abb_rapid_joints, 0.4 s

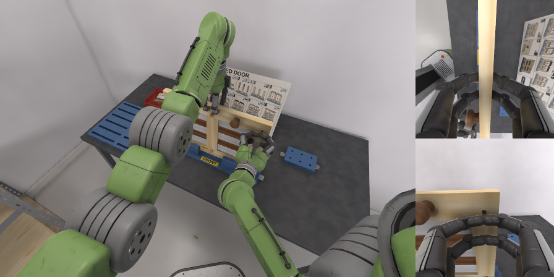R joints -22 -48 53 100 88 71 -41, 498 -254 1004, 82 -56 -14, -57 -82 0, 0, tips 18 -7 127, 18 4 127, -18 5 128, -18 -5 128. L joints -30 63 28 19 125 142 -60, 617 -113 1055, 0 0 -100, 82 -57 0, 15, tips 19 17 146, 18 -14 146, -18 -14 146, -18 17 146. Torso joints 689. Base. Head -9 52. Camera 108 -13 1529, 61 -9 -78, -15 -99 0
T_ROB_R: MoveAbsJ [-22.1,-48.5,52.6,100.3,88.4,71.0,-41.3], vmax, fine, tool0;
T_ROB_R: g_MoveTo 0.0;
T_ROB_R: Set_thumb [18.0,-7.1,127.4];
T_ROB_R: Set_index [18.4,4.0,127.1];
T_ROB_R: Set_middle [-18.4,5.4,128.5];
T_ROB_R: Set_ring [-18.4,-5.3,128.1];
T_ROB_L: MoveAbsJ [-30.0,63.3,27.5,19.3,125.0,141.8,-60.1], vmax, fine, tool0;
T_ROB_L: g_MoveTo 14.9;
T_ROB_L: Set_thumb [18.6,16.5,145.7];
T_ROB_L: Set_index [18.4,-14.4,145.6];
T_ROB_L: Set_middle [-18.4,-13.8,145.8];
T_ROB_L: Set_ring [-18.4,17.0,146.2];
Set_torso [688.7];
Set_base [0.0,0.0,0.0];
Set_head [-8.6,51.6];

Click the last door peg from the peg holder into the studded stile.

T_ROB_R: Set_thumb [18.3,-3.2,125.2];
T_ROB_R: Set_index [18.4,-2.7,122.7];
T_ROB_R: Set_middle [-18.4,-3.6,121.9];
T_ROB_R: Set_ring [-18.4,3.7,121.6];
T_ROB_L: g_MoveTo 13.5;
T_ROB_L: Set_thumb [18.6,17.7,145.7];
T_ROB_L: Set_index [18.4,-15.1,146.2];
T_ROB_L: Set_middle [-18.4,-14.7,146.5];
T_ROB_L: Set_ring [-18.4,17.6,146.8];
